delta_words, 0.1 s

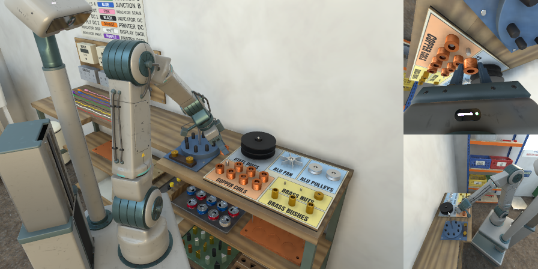R 62 581 916, 49 87 6, -13 0 99, 33. Base. Camera 668, -2 49 87, 100 4 0

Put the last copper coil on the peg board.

R right 11 down 16 near 4 cw 1 close 13 B500500500
